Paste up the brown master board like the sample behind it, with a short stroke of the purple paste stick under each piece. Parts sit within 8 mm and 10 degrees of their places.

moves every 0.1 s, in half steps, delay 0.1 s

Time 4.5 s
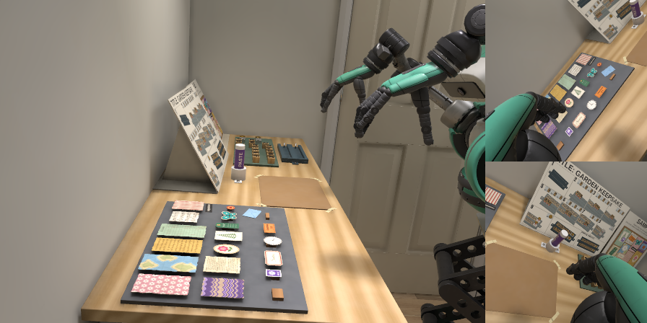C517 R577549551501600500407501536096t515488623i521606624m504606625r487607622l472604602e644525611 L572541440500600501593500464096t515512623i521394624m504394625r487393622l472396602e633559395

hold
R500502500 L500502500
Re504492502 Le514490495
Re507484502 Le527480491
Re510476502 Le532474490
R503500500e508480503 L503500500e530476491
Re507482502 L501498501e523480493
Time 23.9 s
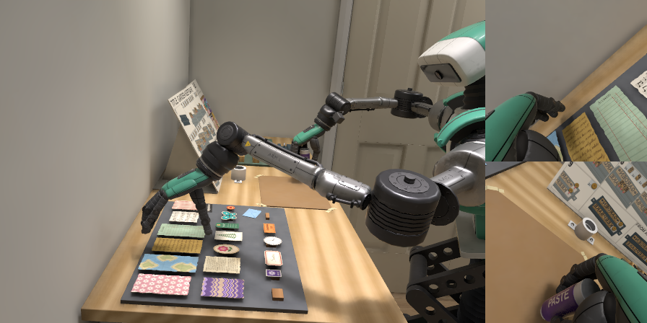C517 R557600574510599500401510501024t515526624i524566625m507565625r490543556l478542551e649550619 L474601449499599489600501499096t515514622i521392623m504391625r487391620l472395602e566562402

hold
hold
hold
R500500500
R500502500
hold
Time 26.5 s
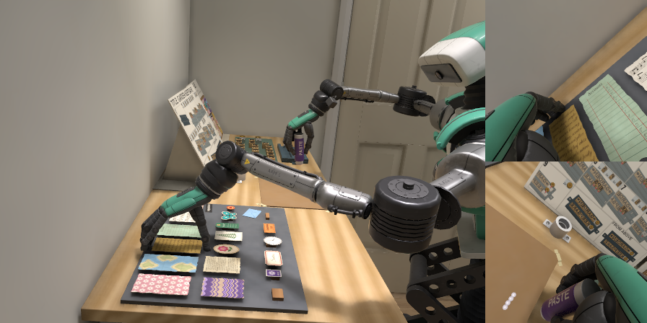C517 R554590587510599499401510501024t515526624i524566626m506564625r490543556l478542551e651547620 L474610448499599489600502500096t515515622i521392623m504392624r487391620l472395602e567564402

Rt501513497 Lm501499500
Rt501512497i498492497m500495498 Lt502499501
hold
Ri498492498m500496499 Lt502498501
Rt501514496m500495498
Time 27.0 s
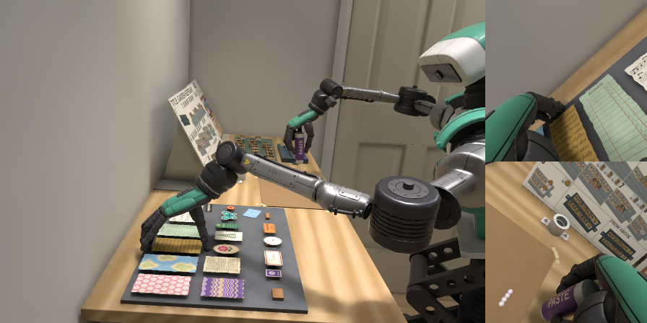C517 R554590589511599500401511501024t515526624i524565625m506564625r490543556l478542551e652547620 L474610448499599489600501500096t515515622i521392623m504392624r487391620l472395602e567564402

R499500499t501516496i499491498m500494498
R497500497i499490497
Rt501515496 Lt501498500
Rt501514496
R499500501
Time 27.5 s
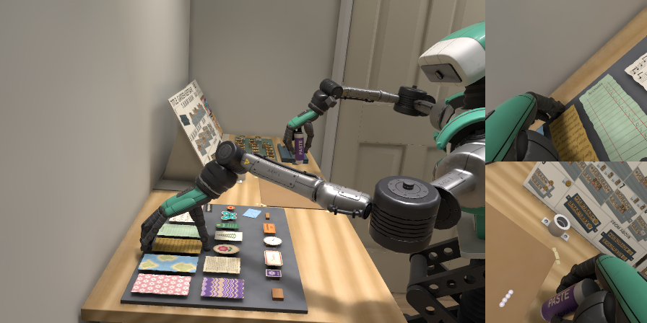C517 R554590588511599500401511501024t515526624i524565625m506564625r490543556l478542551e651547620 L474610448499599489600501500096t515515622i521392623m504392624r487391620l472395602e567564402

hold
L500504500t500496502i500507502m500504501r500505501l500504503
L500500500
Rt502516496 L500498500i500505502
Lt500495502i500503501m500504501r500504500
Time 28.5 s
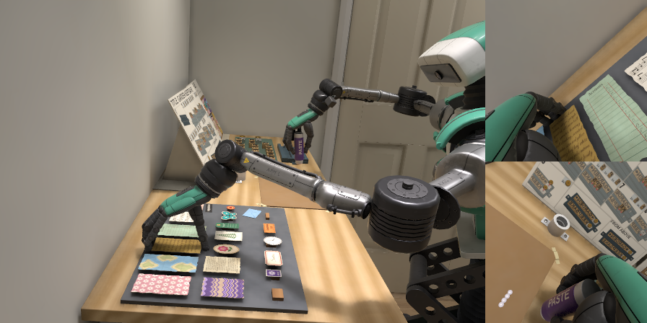C517 R554590589511599500401511501024t515526624i524565625m506564625r490543556l478542551e651547620 L474609448499599489600501500096t515512623i521398625m504397625r488401621l473402605e567564402

Lr500497500l499496498
L501498499r500501500l500499500
Lt500499500
hold
hold
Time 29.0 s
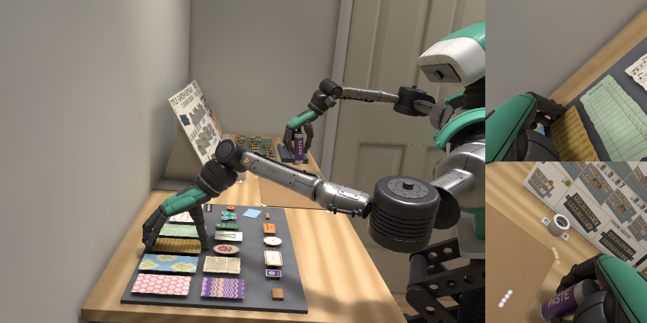C517 R554590589511599500401511501024t515526624i524565625m506564625r490543556l478542551e651547620 L474609448499599489600501500096t515511623i521398625m504397626r488402621l472403606e567564402

L500498500
L500494500
L500488500t500498501
L500484500
L501478501
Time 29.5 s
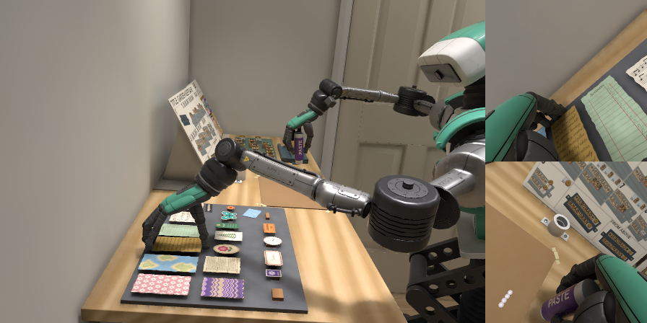C517 R554590589511599500401511501024t515526624i524565625m506564625r490543556l478542551e651547620 L474608448499599489600501500096t515512623i521398626m504397626r488402621l472403606e567564402

L503474500
L501474499
L500480500
L500490500
L500496500
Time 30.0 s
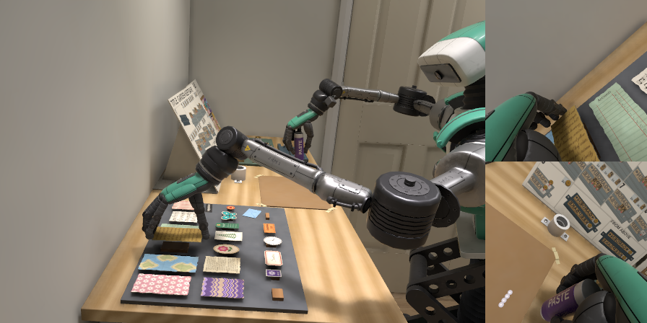C517 R554590589511599500401511501024t515526624i524565625m506564625r490543556l478542551e651547620 L474602448499599489600501500096t515511623i521398626m504397626r488402621l472403606e566563402

hold
hold
hold
R500498506 L503494503
R498498515 L507488507
R494496529500502500500 L513488520
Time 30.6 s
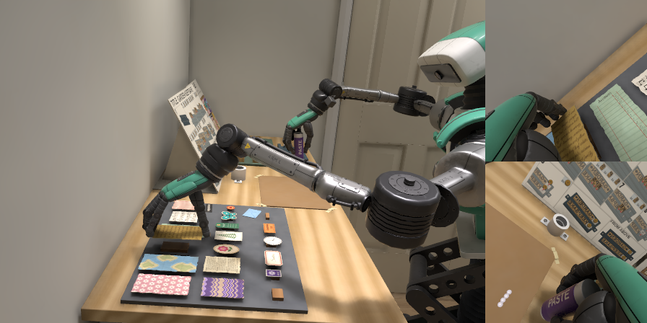C517 R553590590511599500401511501024t515526624i524565625m506564625r490543556l478542551e652547620 L474601449499599489600501500096t515511623i521398626m504397626r488402621l472403606e566562402

R491496543499504501500 L521490532e497494503
R489494559500510503500 L532494547e494492505
R487492572501516501500 L540496558e492500510
R483490583501522501500t501515496 L548496570
R480490591500524503500 L553498579
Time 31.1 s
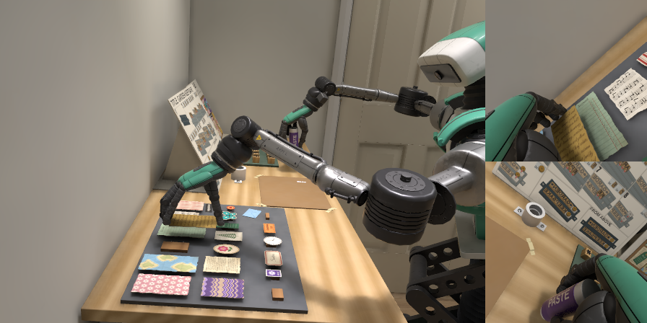C517 R550589607510600499401510512024t515526624i524565625m506564625r490543556l478542551e652548620 L483599462499599489600501500096t515511623i521398626m504397626r488402621l472403606e565562404

R482492590500524503500 L556498585
R483492583501522501500e489492497 L557500589
R485492570501516501500 L558500590
R487492560501510501500 L560498589
R491494549501506501500 L560498589e475506553
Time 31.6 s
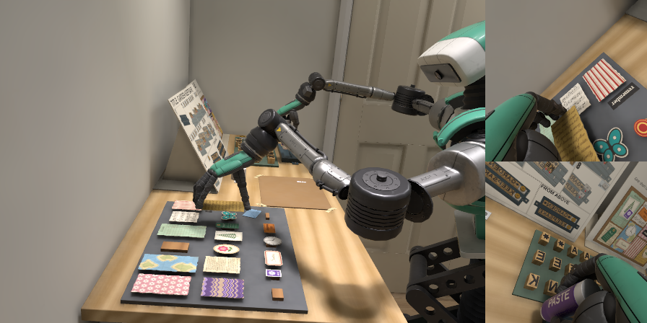C517 R546587628508600497405509529024t515526624i524565625m506564625r490543556l478542551e649547619 L499599486499599489600501500096t515511623i521398626m504397626r488403621l472403606e559565415

R491494538 L560500589e475504558
R493496525 L560500589500502500500e479508566
R498498515 L560500589e481510571
R501496507 L560498589e482506576
R501500501 L560500589e485506581
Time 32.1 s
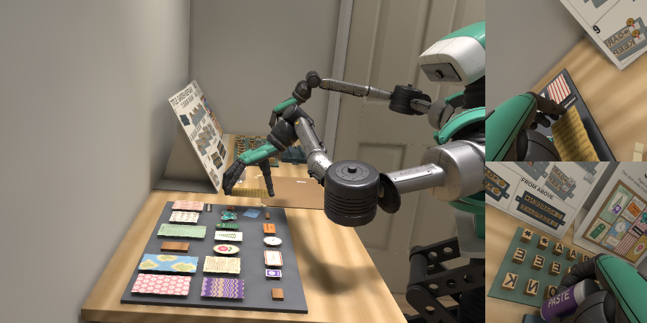C517 R544586634508600497405508530024t515526624i524565625m506564625r490543556l478542551e647546619 L513599508499599489600501499096t515511623i521398626m504397626r488403621l472403606e554567428

L558500590e490506584
L558500590e496504588
L560500589e499498588
L560498589e500478586
L560498589500502500500e503454584
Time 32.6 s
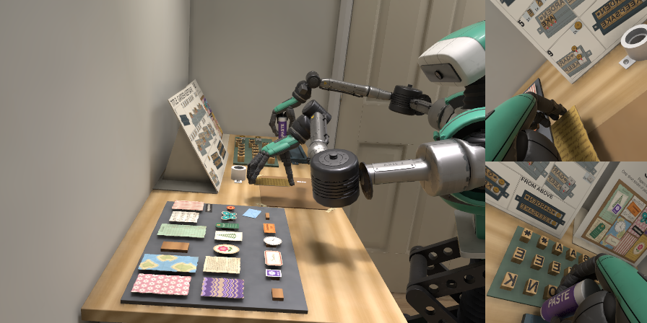C517 R544586634508600498405508530024t515526624i524565625m506564625r490543556l478542551e647547619 L529600533500599489600500499096t515511623i521398626m504397626r488403621l472403606e552568451

L560498589e509442584
L560500589e517440584
L557502586e526444585
L553504582e533466581
L552508575e538484574
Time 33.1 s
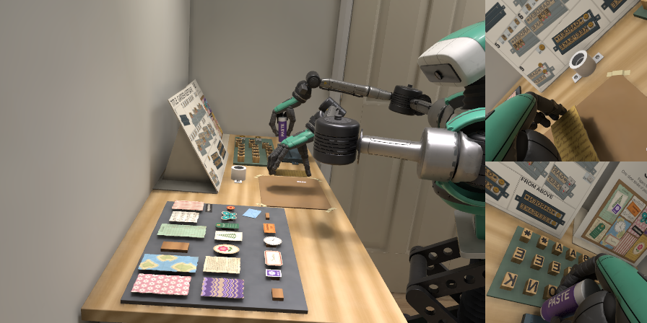C517 R544586634508600498405508530024t515526624i524565625m506564625r490543556l478542551e647547619 L546600559500599489600500499096t515511623i521398626m504397626r488403621l472403606e557552479

R500498500 L546512566e538494565
L538516557e537502556
L530524545e531512542
L523530534e524514532
L512532519
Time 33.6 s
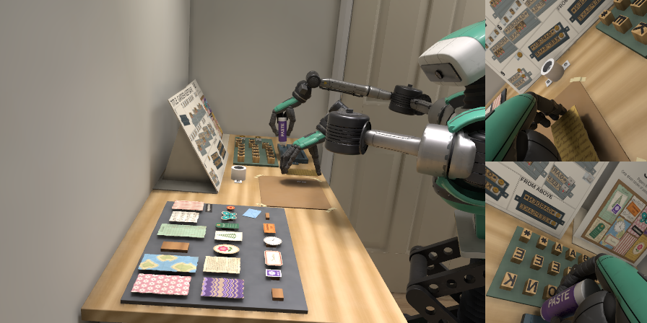C517 R544586634508600498405508530024t515526624i524565625m506564625r490543556l478542551e647546619 L555605572500599489600500499096t515511623i521398626m504397626r488403621l472403606e565552492

L504530507
L501522499
L500514497
L499506499
L500504500
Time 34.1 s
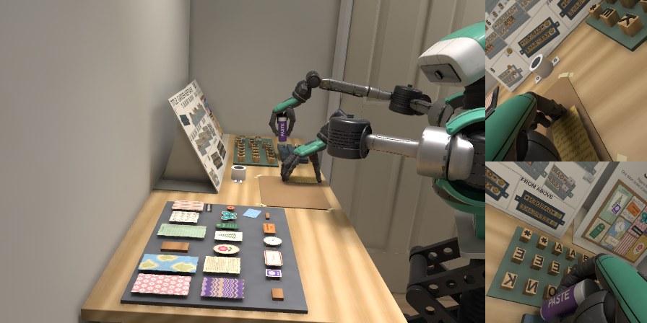C517 R544586634508600498405508530024t515526624i524565625m506564625r490543556l478542551e647547619 L556611574499599489600501498096t515511623i521398626m504397626r488403621l472403606e567556494

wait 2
Lt501499500i500501500
L500502500i500501500
L500500500t500501500i500499500r500499500
L500498500t500502499i500496499m500498500r500498500l500499499
L501494499t500503499i500495499m500497500r500497500l500498499
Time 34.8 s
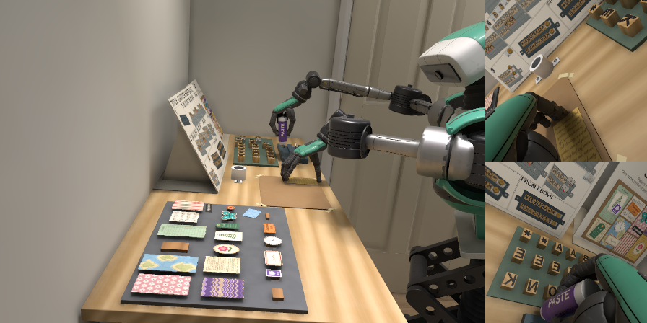C517 R544586634508600498405508530024t515526624i524565625m506564625r490543556l478542551e647547619 L556611574499599489600501498096t515512623i521401626m504397626r488402621l472403606e567556494

L500486497t500502499i500496499
L500476497i500496498m500497499r500496500l500496498
L499468496i500495498r500493500l500493496
L492464485m500498499r500492499
L486464472
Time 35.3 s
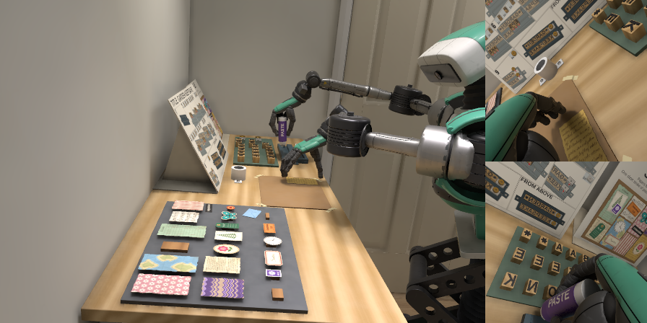C517 R544586634508600498405508530024t515526624i524565625m506564625r490543556l478542551e647547619 L555605573499599489600500498096t515514622i521394624m504393625r488395621l472397603e566553493

L482472462
L482484462
L484492471e483490472
L491496481
L498498491
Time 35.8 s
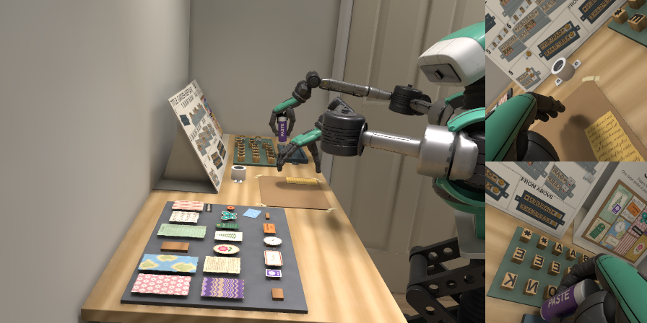C517 R544586634508600498405508530024t515526624i524565625m506564625r490543556l478542551e647546619 L551600565499599489600500498096t515514622i521393623m504392625r488391620l472394601e561551485

L500500497
hold
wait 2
Li501500500r500501501
Lt500499501m501500500r500522502l500508504
Li502501501m502501500r501554488l503536506
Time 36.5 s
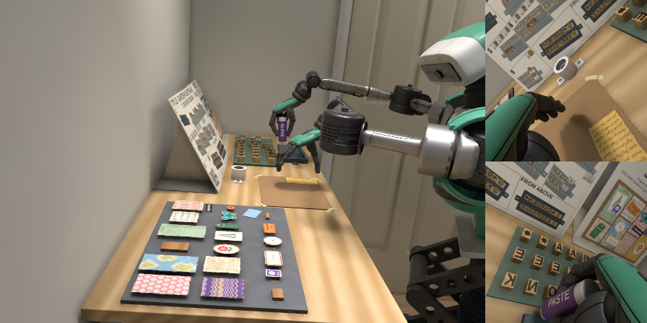C517 R544586634508600498405508530024t515526624i524565625m506564625r490543556l478542551e647547619 L551600564500599489600500498096t515514622i521393623m504392625r488392621l472394601e561551485

Lt500498501i502501501r502565457l506562486
Lm502501501r502543447l506555461
Lr501515463l502529455
hold
Lm500501500r501500498
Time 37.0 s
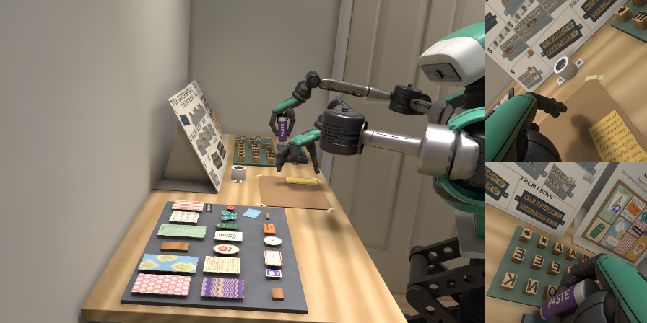C517 R544586634508600498405508530024t515526624i524565625m506564625r490543556l478542551e647547619 L551600564500599489600500498096t515512623i523395624m507393626r490460570l478461563e561551485

L499498499r501500498l501500496
L500492497
L497484494r500499496
R500498492 L490482480r500500498e490480480
R498500483 L482484462e482470465
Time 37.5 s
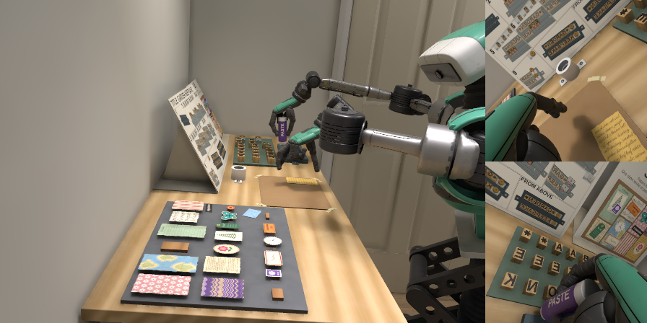C517 R544586634508600497405508530024t515526624i524565625m506564625r490543556l478542551e647546619 L550598562499599489600500498096t515512623i523395624m506394626r490460567l479461559e560549483

R497500470 L474488445r500500499e474476445
R496500457 L466492433e471492432
R496500445500498500500 L457494420e470496419
R495502432500494500500 L453496410500500500500e473496408
R493502418500490500500 L451496404e478498398
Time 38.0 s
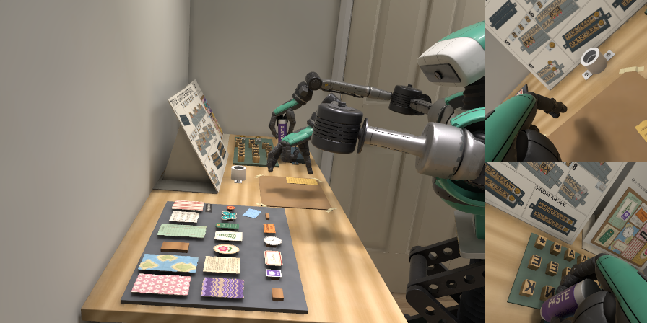C517 R543587623508600498405508529024t515526624i524565625m506564625r490543556l478542551e647547619 L541596546499599490600500498096t515512623i523395624m506394626r490460566l479461559e553546469

R492502405500488500500 L451498401501500499500e486500396
R489504396499484499500 L449500400e494504395
R489502393499482499500 L448498401e502502395
R489504393500482500500 L449500400500498500500e509504397
R491504395499484501500 L449498400503498500500e518506397
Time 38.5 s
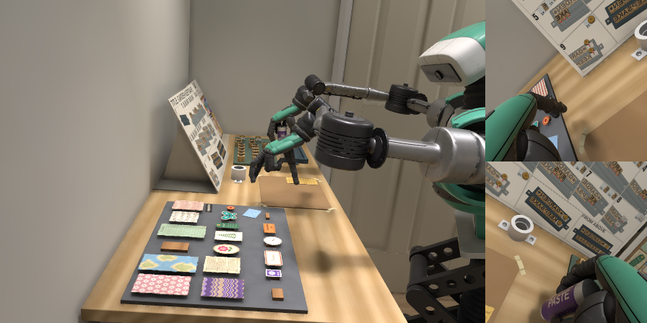C517 R540588594508600499401508514024t515526624i524565625m506564625r490543556l478542551e641546617 L526595517499600491600500498096t515512623i523395624m506394626r490460566l479461559e551546435

R492506402499484501500 L449500400e526506398
R493506409500486500500 L449498403503500500500e531512407
R493508418500488500500 L449498403
R495512426499492499500 L449502400501500499500
R494512437499494501500 L448498401
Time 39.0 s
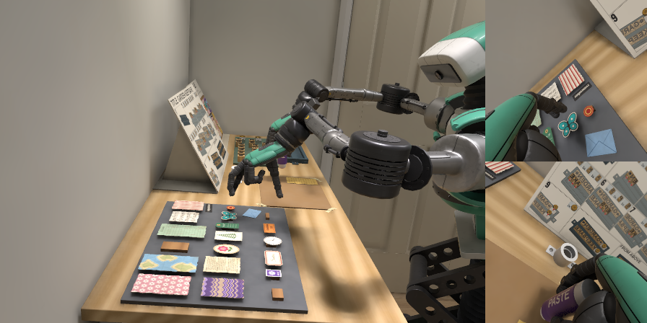C517 R538591571508600500400508502024t515526624i524565625m506564625r490543556l478542551e632546613 L512595490500600494600500498096t515512623i523395624m506394626r490460566l479461559e560549410

R494516446 L451500401503498500500
R496520460 L451498401
R497524473 L449498403503500500500
R501526486 L449500403
R502522496 L448500401
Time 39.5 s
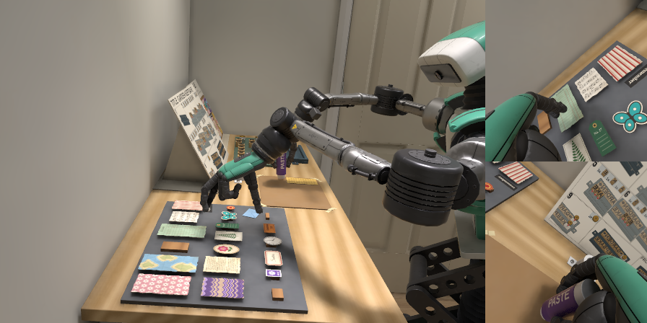C517 R537596561508600500400508501024t515526624i524565625m506564625r490543556l478542551e627548610 L498596464500600496600500499096t515512623i523395624m506394626r490460566l479461559e572551395

R501516501 L449498403503500500500
R500514500 L451498401
R500510500 L449498400
R500508500 L449498403e513494488
R500506500 L451500404
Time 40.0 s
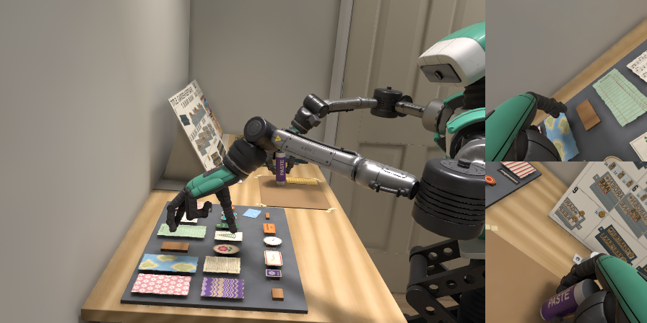C517 R537600561508600500400508501024t515526624i524565625m506564625r490543556l478542551e628549610 L485595437500600497600500499096t515512623i523395624m506394626r490460566l479461559e579552389

R500504500 L452500409503498500500
R501504501 L457506417
L462508429
L470510443499500501500
Rt502515497i498490497m500493497 L478512458
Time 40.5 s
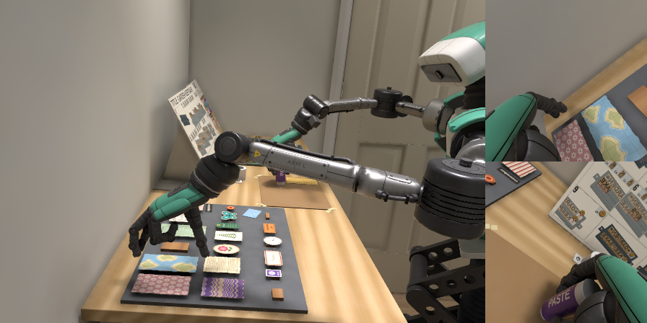C517 R537600561507600500400507501024t515526624i524565625m506564625r490543556l478542551e628549610 L474597416501600498600499500096t515512623i523395624m506394626r490460566l479461559e578552389

L487516477
L495516491
L499512499
L500504500
Rt502515496i499491497m500495498
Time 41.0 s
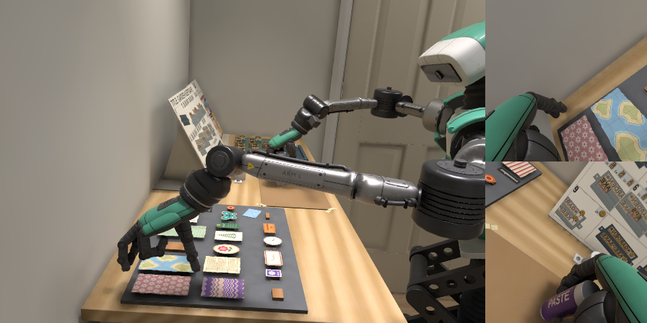C517 R537600561507600500400507501024t515525624i523565625m506563624r490543556l478542551e628549610 L472600413500600498600500500096t515512623i523395624m506394626r490460566l479461559e578552389

hold
R500504500
R493502501 L500504500
R486502499t502518496m499494498 L500512497
R480502499t502519495i498490497 L500524497
R480502499 L500532497
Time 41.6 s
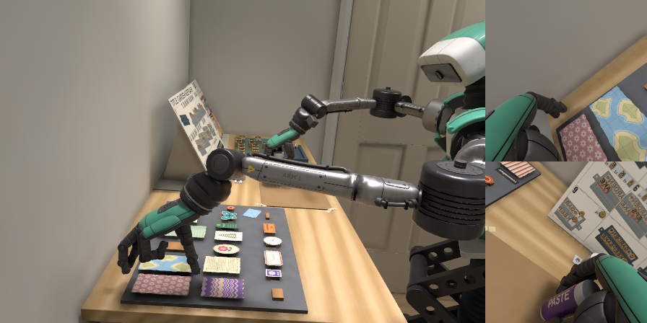C517 R535600561508600500400508501024t515525624i524564625m506563624r490543556l478542551e626549609 L472602412500600498600500500096t515512623i523395624m506394626r490460566l479461559e578553389

R482502501 L499532499
R483500502500500500500 L501528499
R489496502t501517495 L500518500
R496486501 L500512500
R501472507
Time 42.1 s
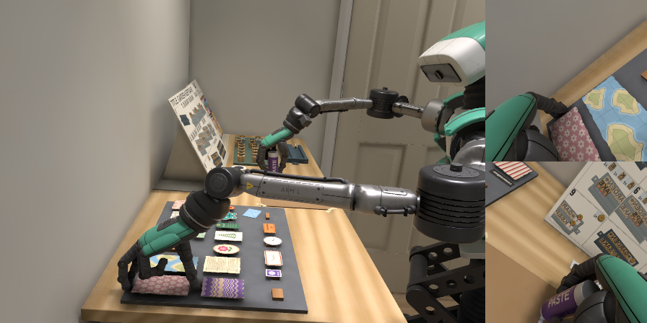C517 R531600561508600500400508501024t515526624i523565625m506563624r490543556l478542551e623549607 L472609412500600498600500500096t515512623i523395624m506394625r490460566l479461559e578554389

R504462516
R507464534 Lm500499500
R509470551e526484517 L500502500
R509478554t501518495
R508486547
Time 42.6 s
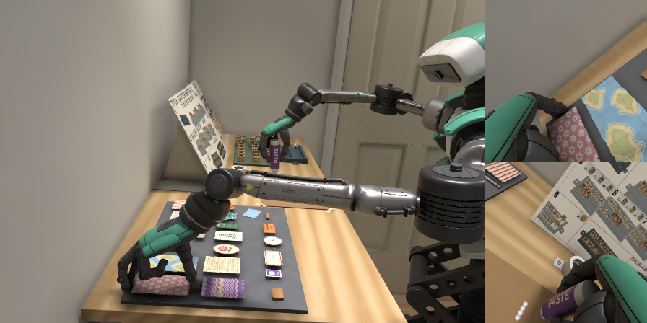C517 R532592570508600500400508501024t515526624i523565625m506563624r490543556l478542551e627546610 L472609412500600498600500500096t515512623i523395624m506394625r490460566l479461559e578554389

R506492533 Lm501500500
R502494520
R501498510
hold
hold
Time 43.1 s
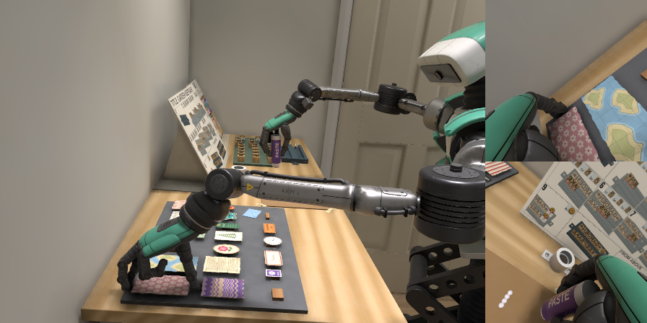C517 R533590576508600499400508501024t515526624i523565625m506563624r490543556l478542551e631546612 L472609412500600498600500500096t515512623i523395624m506394625r490460566l479461559e578554389

hold
Lt500495501i500505501m500505500
L500500500
R500498500 L501498501i500505500m500506500
Lt500496501i501497499m500501500
hold
Lr500500499l500499499
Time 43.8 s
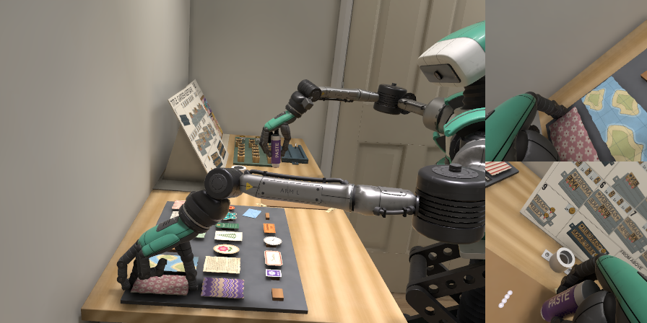C517 R533590576508600500400508501024t515526624i523565625m506563624r490543556l478542551e631546612 L472609412500600498600500500096t515509624i523399626m506395625r490460566l479461559e578554389

hold
L500498500
hold
hold
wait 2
L501498499
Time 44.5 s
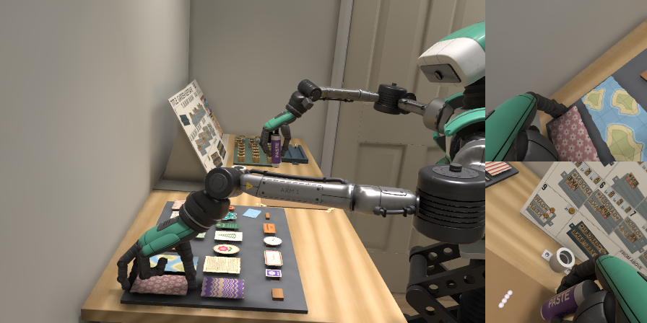C517 R533590576508600500400508501024t515526624i523565625m506563624r490543556l478542551e631546612 L472609412500600498600500500096t515508624i524398625m506394625r490460565l479460558e578554389

L501498499
L500496500t501498501i499499500r500500499
L500492500
L500486500
L501480499t500499500i500501500m500501500
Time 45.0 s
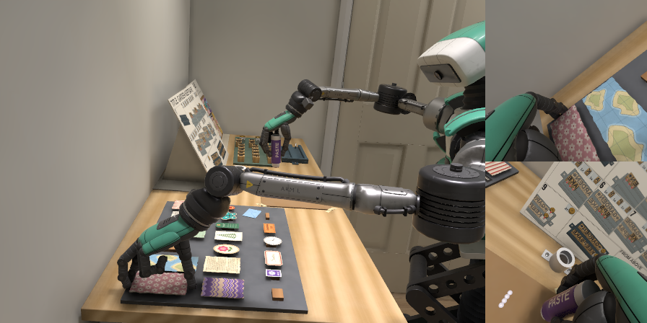C517 R533590576508600500400508501024t515526624i523565625m506563624r490543556l478542551e631546612 L472608412500600498600500500096t515507625i523397625m506396625r491460564l479460558e578554389

L503474500
L501472501
L500478500t500498500
L500486500m500501500
L500492500i500502501
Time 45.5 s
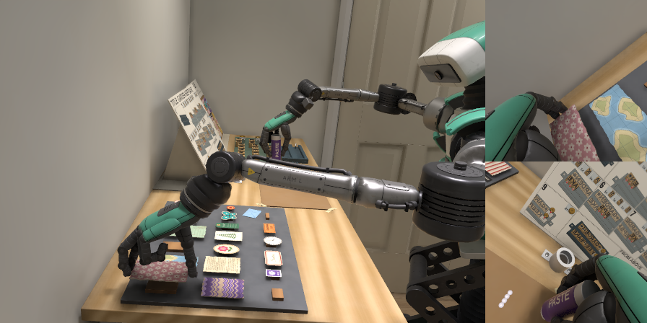C517 R533590576508600500400508501024t515526624i523565625m506563624r490543556l478542551e631546612 L472602412500600498600500500094t515506624i523397625m506396625r491460564l479460558e578553389

hold
hold
hold
R501498507 L503494503t499498500
R501498516 L505490509
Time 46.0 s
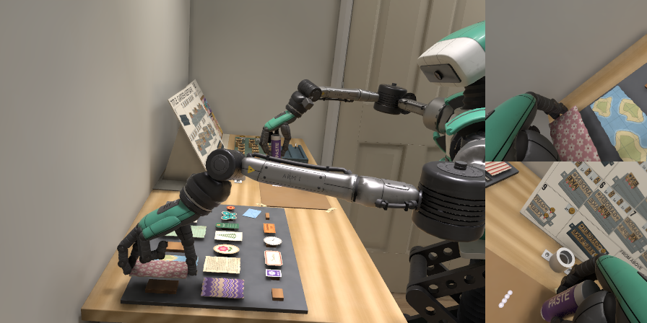C517 R533590577508600500400508501024t515526624i523565625m506563624r490543556l478542551e631546612 L472601412500600498600500500094t515506624i523397625m506397625r491460564l479460558e578553389

R500496530 L512488522
R500494541500502500500 L517490536
R499492558500508500500t500518495i499490497 L522494551
R498492572501512499500 L530496562e504494496
R498492583500516497500 L536498575e500492500
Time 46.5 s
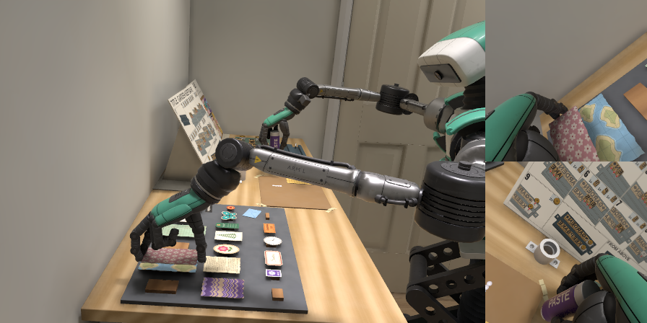C517 R533589589508600499401508506023t514526624i523565625m506564624r490543556l478542551e634546614 L477599423500600498600500500094t515506624i523397625m506397625r491460564l479460558e579552388

R497490592500520497500 L539496584
R497492589500520500500t502517496 L541500593
R496492582500516500500 L542500597
R498492572501512499500 L544500598500500500500
R499494561501508499500 L544498595
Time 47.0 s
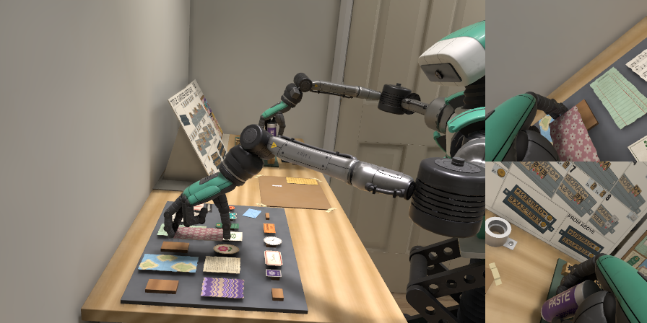C517 R532587612510599497403510521024t514526624i524565625m506564624r490543556l478542551e635546614 L488599448500600498600500500094t514506624i523397625m506397625r491460564l479460558e576552391

R499494547t502516496i499491497 L544498595e469494528
R498494537501502501500 L545500597e466492534
R499496525t502515497m501494498 L545498597e463494539
R501496516i498492498 L545500597
R501500507 L544500595
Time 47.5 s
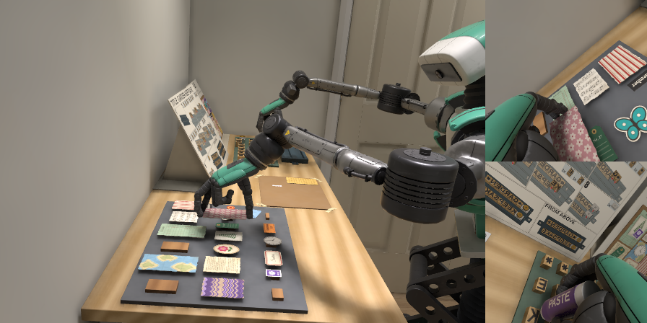C517 R532586621510600498403510523024t514525625i524564625m507564625r490543556l478542551e635546614 L500599474500600498600500500094t514506624i523397625m506397625r491460564l479460558e567551400

Rt502514497m500495498 L542500597
R500498500t502512497i499492498m500496498 L544500598e459494562
Rt501510497i499493498 L545498597e460492569
Rt501509498m500497499 L544498595e464494573
Ri499494498 L542498597e467498579
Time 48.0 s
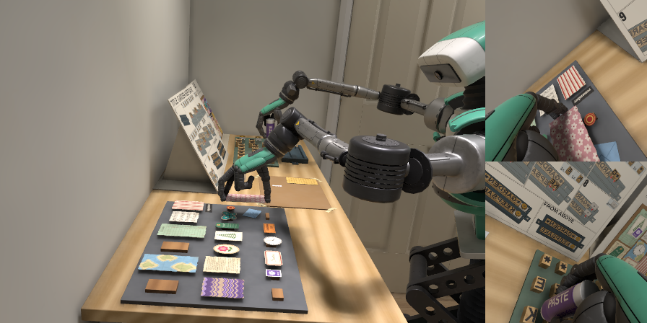C517 R532586621509600498403510523025t514525624i524565625m507564624r490543556l478542551e635546614 L512599501500600498600500500094t514506624i523397625m506397625r491460564l479460558e556550418

Rt502515497i499492498m499495498 L544498598e471498584
Rt502517496i499491498m499494498 L545500597e476498587
L545498597501502501500e483498591
Rt502514496i498491497 L544500595e489500591
Rt501513497m500495498 L544502595e494500595
